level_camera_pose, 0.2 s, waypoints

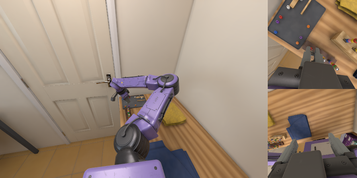R 299 139 -11, 0 100 0, 10 0 -99, 94. L -52 495 576, 31 93 22, 57 0 -82, 14. Base. Head 84 33. Camera 635, 0 55 84, 100 0 0
R575535247500600500510500401094 L487624394531593522557500418014 B500500500 E500500

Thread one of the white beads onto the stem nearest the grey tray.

L487626394531593522557500418010
